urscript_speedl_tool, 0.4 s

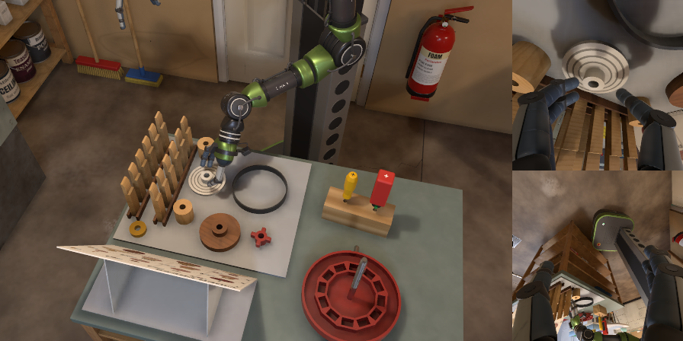R -395 1003 1430, 29 95 -11, 67 -12 73, 126, tips 0 -75 146, 12 74 147, -12 74 147. L -140 1174 882, -45 89 -4, 21 6 -98, 53, tips 0 36 145, 12 -34 146, -12 -34 146. Base. Camera 1233, 0 80 60, 100 0 0

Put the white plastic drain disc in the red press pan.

speedl(in_tool([0.000, 0.000, 0.000, 0.00, 0.00, 0.00]), a=5) # right
rq_move(0) # right
set_thumb([0.000, 0.000, 0.000]) # right
set_index([0.000, 0.000, 0.000]) # right
set_middle([0.000, 0.000, 0.000]) # right
speedl(in_tool([0.024, -0.002, 0.046, 0.00, -0.01, 0.00]), a=5) # left
rq_move(193) # left
set_thumb([0.000, -0.031, 0.000]) # left
set_index([0.000, 0.031, 0.000]) # left
set_middle([0.000, 0.031, 0.000]) # left
set_base([0.000, 0.000, 0.000])
